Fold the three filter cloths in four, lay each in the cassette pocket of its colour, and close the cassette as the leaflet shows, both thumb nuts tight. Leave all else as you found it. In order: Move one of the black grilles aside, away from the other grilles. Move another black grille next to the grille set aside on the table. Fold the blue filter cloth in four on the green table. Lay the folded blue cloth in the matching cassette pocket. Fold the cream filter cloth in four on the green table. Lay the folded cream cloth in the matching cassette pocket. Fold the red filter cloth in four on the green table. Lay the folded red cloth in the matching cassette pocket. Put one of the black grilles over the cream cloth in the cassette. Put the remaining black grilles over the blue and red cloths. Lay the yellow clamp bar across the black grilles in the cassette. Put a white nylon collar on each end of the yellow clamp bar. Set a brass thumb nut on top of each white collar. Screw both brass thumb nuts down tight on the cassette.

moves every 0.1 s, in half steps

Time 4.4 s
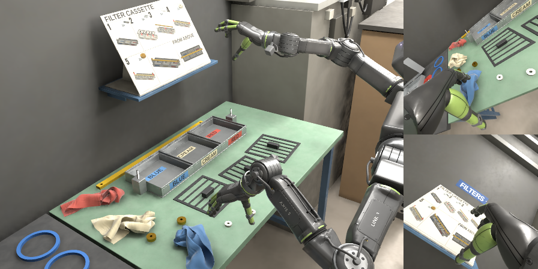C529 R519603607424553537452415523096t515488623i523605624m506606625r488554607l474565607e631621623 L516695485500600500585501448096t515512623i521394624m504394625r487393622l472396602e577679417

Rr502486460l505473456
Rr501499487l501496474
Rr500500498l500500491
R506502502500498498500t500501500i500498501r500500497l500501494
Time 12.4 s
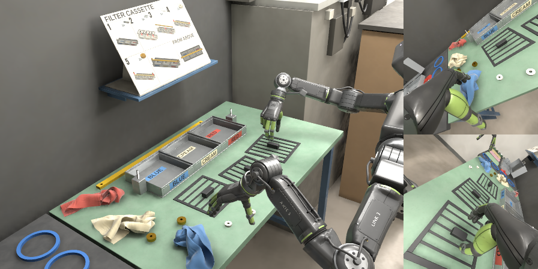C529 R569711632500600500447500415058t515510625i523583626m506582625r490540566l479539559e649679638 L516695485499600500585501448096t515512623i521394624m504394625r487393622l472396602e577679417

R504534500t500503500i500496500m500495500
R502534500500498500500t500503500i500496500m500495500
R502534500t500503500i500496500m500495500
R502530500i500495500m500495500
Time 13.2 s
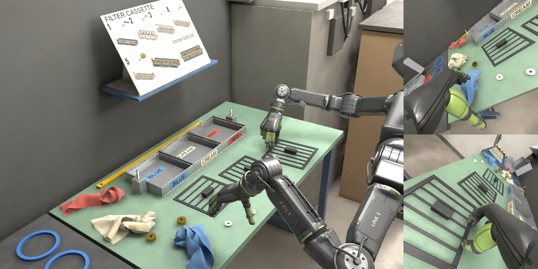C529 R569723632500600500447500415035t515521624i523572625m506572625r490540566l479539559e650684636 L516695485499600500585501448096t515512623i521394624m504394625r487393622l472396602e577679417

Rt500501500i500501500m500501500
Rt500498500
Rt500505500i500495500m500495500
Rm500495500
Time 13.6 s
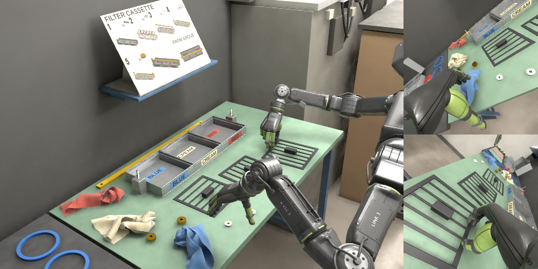C529 R569723632500600500447500415033t515523625i523571626m506570625r490540566l479539559e650684636 L516695485499600500585501448096t515512623i521394624m504394625r487393622l472396602e577679417

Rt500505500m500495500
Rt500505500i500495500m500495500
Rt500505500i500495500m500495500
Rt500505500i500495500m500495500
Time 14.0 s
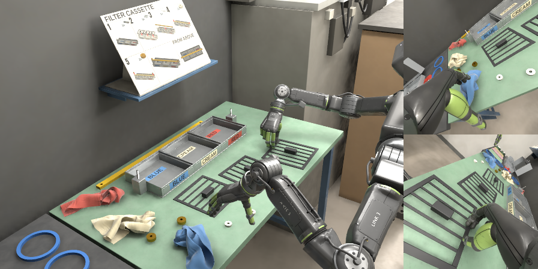C529 R569723632500600500447500415020t515529625i523564626m506564625r490540566l479539559e650684636 L516695485499600500585501448096t515512623i521394624m504394625r487393622l472396602e577679417

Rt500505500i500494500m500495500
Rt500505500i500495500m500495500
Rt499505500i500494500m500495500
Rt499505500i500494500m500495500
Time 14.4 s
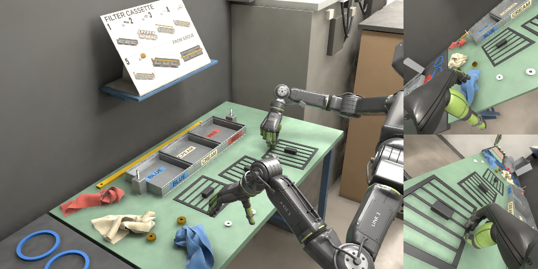C529 R569723632500600500447500415008t515535625i523558626m506558625r490540566l479539559e650684636 L516695485499600500585501448096t515512623i521394624m504394625r487393622l472396602e577679417

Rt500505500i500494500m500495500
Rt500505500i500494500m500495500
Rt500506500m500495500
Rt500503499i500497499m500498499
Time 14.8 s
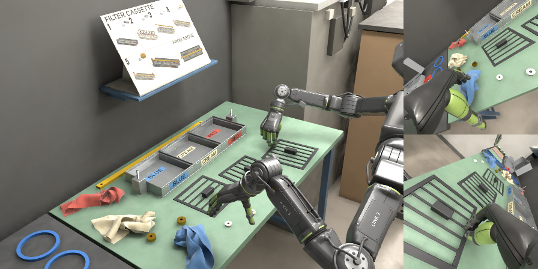C529 R569723632500600500447500415000t515541625i524552626m506552626r490540566l479539559e650684636 L516695485499600500585501448096t515512623i521394624m504394625r487393622l472396602e577679417

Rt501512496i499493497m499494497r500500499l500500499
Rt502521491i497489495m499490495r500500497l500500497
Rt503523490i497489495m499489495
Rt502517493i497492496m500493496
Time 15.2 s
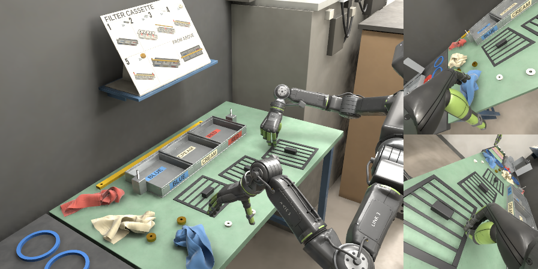C529 R569723632500600500447500415000t515545623i524549625m506550624r490540563l479540557e650684636 L516695485499600500585501448096t515512623i521394624m504394625r487393622l472396602e577679417

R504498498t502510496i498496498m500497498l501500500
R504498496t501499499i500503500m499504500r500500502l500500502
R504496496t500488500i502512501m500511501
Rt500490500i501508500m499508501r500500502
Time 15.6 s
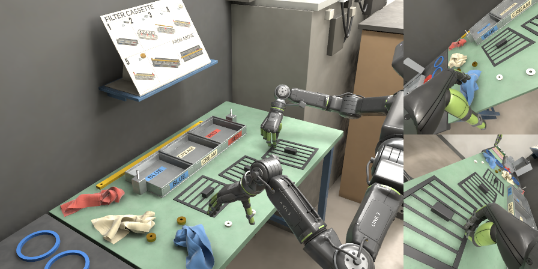C529 R569723631500600500447500415003t515539623i525557625m506557625r490540565l479539558e650685636 L516695485499600500585501448096t515512623i521394624m504394625r487393622l472396602e577679417

R502496498t500485501i500512500m500512501r500500502l500500501
R502496496t500492501i499506500m500506500l500500501
R504496496t500491501i500509500m500509500
R504498496i500505500m500505500
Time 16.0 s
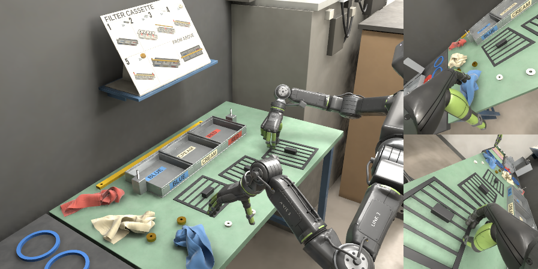C529 R570722630500600500447500415025t515527624i524567625m506567625r490540566l478539559e651685637 L516695485499600500585501448096t515512623i521394624m504394625r487393622l472396602e577679417

R504496496t500493500i500507500m500507500
hold
R502496498t500493500i500507500m500507500
R506496496
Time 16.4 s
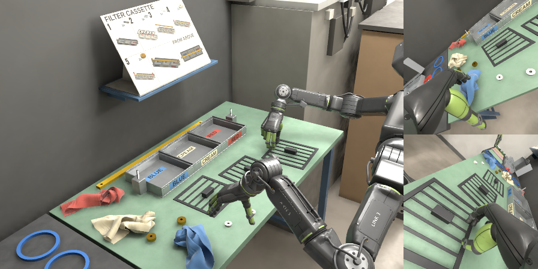C529 R570722629500600500447500415039t515520624i524574625m506574625r490540566l478539559e651685637 L516695485499600500585501448096t515512623i521394624m504394625r487393622l472396602e577679417

R523498484
R542498473
R552498468500502502500
R552498470
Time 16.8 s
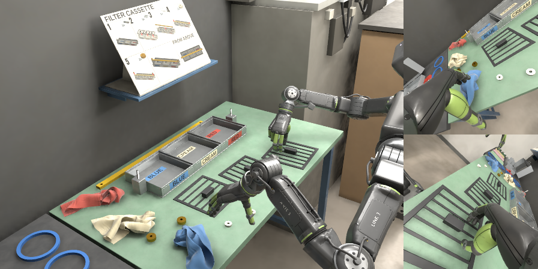C529 R578722624500600500447500415044t515518624i524576625m506576625r490540566l478539559e659687638 L516695485499600501585501448096t515512623i521394624m504394625r487393622l472396602e577679417

R552498470
R548500471t500502500m500499500
R531502482t500507499i499497499m500497499r500500499l500500499
R512502493t500504500i500495500m500495500r499500500l500499500
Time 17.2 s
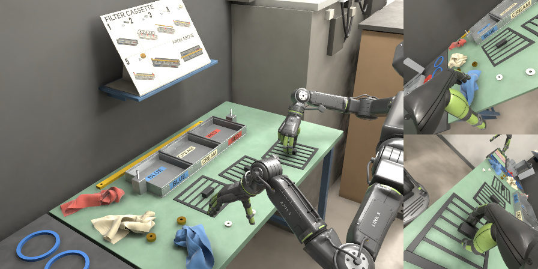C529 R586722619499600500447500415038t515522624i524575625m506575625r490540566l478539559e669689640 L516695485499600500585501448096t515512623i521394624m504394625r487393622l472396602e577679417

R502504500t500503500i500498500m500499500r500500499
R500504500i500498500m500498500r500501500
Rt500503500l501500500
Rt500499500i500501500m501500500r500500501
Rt500503499i500499500m500498499r500500499
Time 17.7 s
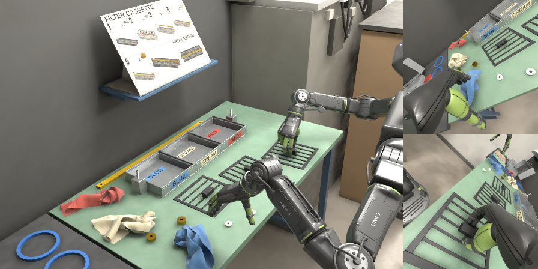C529 R586723619500600500447500415034t515523624i524573625m506572625r490540566l479539559e669689640 L516695485499600500585501448096t515512623i521394624m504394625r487393622l472396602e577679417

Rt500499500m500499500r500500501
Rt500501500i500496500m500497500
Rt500502500i500499500m500499500r499500500
Rt500501500i500498500m500498500
Rt500503500r500500499
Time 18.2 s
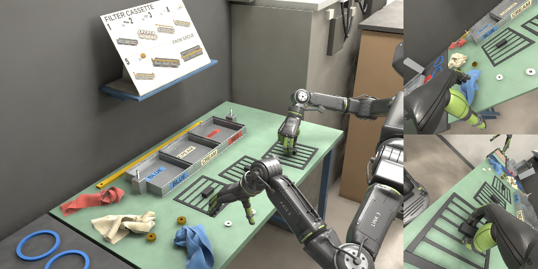C529 R586723619500600500447500415029t515525624i524570625m506570625r490540566l479539559e669689640 L516695485499600500585501448096t515512623i521394624m504394625r487393622l472396602e577679417

Ri500497501m500497501r501500500
Ri500499500m500499500
Ri500498500m500498500
Rt500503499i500498499m500498499
Rt500502500i500497500m500497500r499500500
Rt500502500i500499500m500499500
Rt500506499i499498499m500498499r500500497l500500498
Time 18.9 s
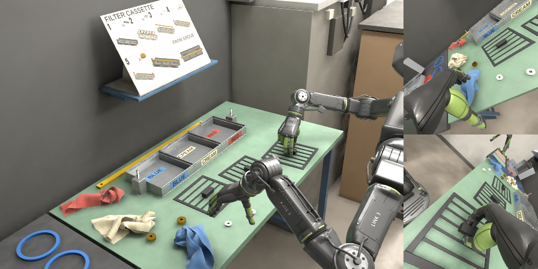C529 R586723619500600500447500415021t515530624i524565625m506565625r490540565l479539559e669689640 L516695485499600500585501448096t515512623i521394624m504394625r487393622l472396602e577679417

Rt500499500i500499500m500499500r501500500l500500501
Rt500503500i500498500m500498500r500500499l500500499
Rt500505499i500496500m500496500r500500497l500501498
Rm500497499l501500497
Rt501507498i499496499m500496499l501501497
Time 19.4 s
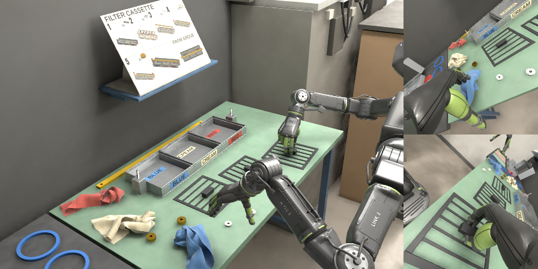C529 R586723619500600500447500415019t515530624i524564625m506564625r490540562l479539557e669689640 L516695485499600500585501448096t515512623i521394624m504394625r487393622l472396602e577679417

Rr500500497l501501498
Rl500500498
Rr500500497l500500498
Rr500501497l500500498
hold
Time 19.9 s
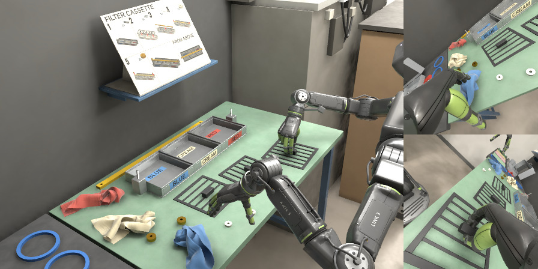C529 R586723619500600500447500415018t515531624i523564625m506564625r491540558l479540553e669689640 L516695485499600500585501448096t515512623i521394624m504394625r487393622l472396602e577679417

Rl500501498
R504492502r499501499
R504486502
R502482502
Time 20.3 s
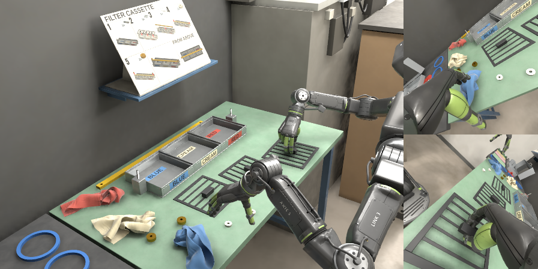C529 R586722619500600500447500415018t516531624i523564625m506564625r490542557l478541551e669689640 L516695485499600500585501448096t515512623i521394624m504394625r487393622l472396602e577679417

R502482502r500501499l500501499
R504480504
R507482508
R520488525500502500500
